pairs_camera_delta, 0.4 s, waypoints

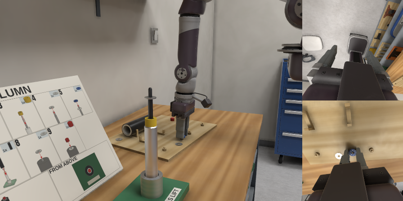R 112 120 933, -3 97 25, 49 -20 85, 24. L 586 52 288, 2 97 22, -90 -8 43, 94. Base. Camera 356, -2 -97 -22

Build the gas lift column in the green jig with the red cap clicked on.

R: position x=-5 y=-46 z=-25 rotation rx=-0.7 ry=-2.4 rz=-2.0 grip=-24 | L: position x=+0 y=+0 z=+0 rotation rx=+0.0 ry=+0.0 rz=+0.1 | base forward=+0 left=+0 turn_left=+0.0
